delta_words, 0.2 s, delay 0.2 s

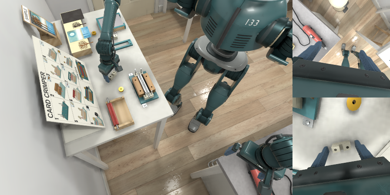R -178 812 554, 0 100 0, -52 -1 -85, 76. L 335 630 74, 0 100 0, -79 0 61, 110. Base. Camera 832, 1 89 46, 100 -1 0

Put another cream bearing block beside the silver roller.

R right 0 close 52 L right 0
